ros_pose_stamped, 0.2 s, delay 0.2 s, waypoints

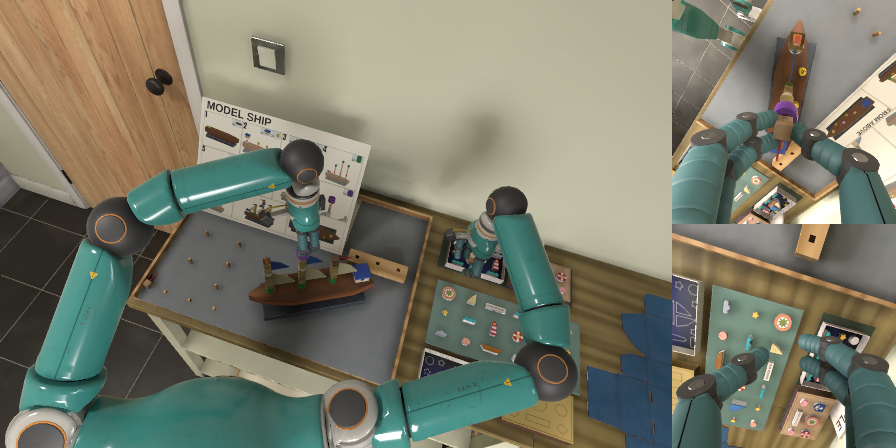R 440 -527 986, 1 1 -100, 100 -1 1, 27, tips 0 -23 146, 12 21 147, -12 22 147. L 426 -144 1088, -6 -2 -100, 95 29 -6, 7, tips 0 13 145, 12 -13 146, -12 -10 146. Base. Camera -24 -143 1839, 55 -8 -83, -2 -100 8
right_pose: {position: {x: 0.4399, y: -0.5267, z: 0.9862}, orientation: {x: -0.710, y: -0.705, z: -0.004, w: 0.000}}
right_gripper: {position: 0.0271}
right_thumb: {thumb_x: 0.0000, thumb_y: -0.0226, thumb_z: 0.1455}
right_index: {index_x: 0.0115, index_y: 0.0214, index_z: 0.1468}
right_middle: {middle_x: -0.0115, middle_y: 0.0220, middle_z: 0.1466}
left_pose: {position: {x: 0.4255, y: -0.1445, z: 1.0884}, orientation: {x: -0.594, y: -0.804, z: 0.026, w: 0.015}}
left_gripper: {position: 0.0073}
left_thumb: {thumb_x: 0.0000, thumb_y: 0.0130, thumb_z: 0.1448}
left_index: {index_x: 0.0115, index_y: -0.0132, index_z: 0.1464}
left_middle: {middle_x: -0.0115, middle_y: -0.0097, middle_z: 0.1462}
base: {forward: 0.0000, left: 0.0000, turn_left: 0.000}

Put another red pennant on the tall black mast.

right_pose: {position: {x: 0.4400, y: -0.5271, z: 0.9866}, orientation: {x: -0.710, y: -0.705, z: -0.008, w: -0.001}}
right_thumb: {thumb_x: 0.0000, thumb_y: -0.0224, thumb_z: 0.1455}
right_index: {index_x: 0.0115, index_y: 0.0215, index_z: 0.1468}
right_middle: {middle_x: -0.0115, middle_y: 0.0221, middle_z: 0.1466}
left_pose: {position: {x: 0.4257, y: -0.1446, z: 1.0826}, orientation: {x: -0.592, y: -0.805, z: 0.025, w: 0.018}}
left_gripper: {position: 0.0000}
left_thumb: {thumb_x: 0.0000, thumb_y: 0.0031, thumb_z: 0.1408}
left_index: {index_x: 0.0115, index_y: -0.0028, index_z: 0.1420}
left_middle: {middle_x: -0.0115, middle_y: -0.0032, middle_z: 0.1436}
base: {forward: 0.0000, left: -0.0001, turn_left: 0.000}
